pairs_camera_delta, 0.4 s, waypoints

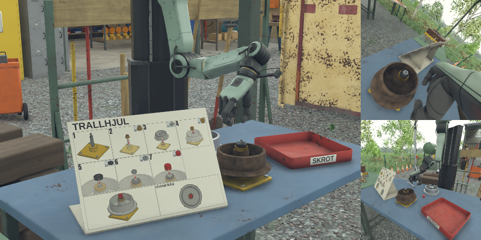R 191 15 1708, -1 97 25, -74 16 -65, 28, tips 22 24 130, 21 90 133, 8 53 90, -13 49 80. Base. Camera 614, 0 -97 -25

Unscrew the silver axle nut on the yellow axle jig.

position x=+8 y=+23 z=-70 rotation rx=-1.1 ry=+6.2 rz=+2.2 grip=-13 thumb thumb_x=+0 thumb_y=+8 thumb_z=-1 index index_x=+1 index_y=-9 index_z=-3 middle middle_x=+0 middle_y=+0 middle_z=+1 ring ring_x=+0 ring_y=+0 ring_z=+0 | base forward=+0 left=+0 turn_left=+0.0
